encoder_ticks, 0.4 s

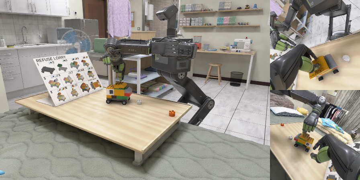R joints 69 39 -56 108 85 -58 14, 473 -18 291, -5 40 -92, 61 74 28, 5, tips 15 32 124, 15 61 126, 6 44 74, -10 40 66, -21 39 60. L joints 98 32 -94 66 132 -97 -94, 495 160 260, 0 1 -100, 65 76 1, 8, tips 15 -31 125, 15 -63 125, 6 -44 75, -10 -40 66, -22 -39 59. Torso joints 304. Base. Camera 948 1185 529, -45 -85 -29, -88 47 0
2830,2496,1415,3275,3016,1386,2205,5,15,32,124,15,61,126,6,44,74,-10,40,66,-21,39,60,3162,2413,976,2794,3555,947,983,8,15,-31,125,15,-63,125,6,-44,75,-10,-40,66,-22,-39,59,304,0,0,2048

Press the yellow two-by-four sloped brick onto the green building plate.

2834,2323,1396,3076,2990,1447,2145,5,15,32,124,16,61,125,6,44,75,-10,40,67,-21,39,60,3162,2414,976,2795,3556,947,984,8,15,-30,125,16,-63,125,6,-44,75,-10,-40,66,-21,-39,58,304,0,0,2048
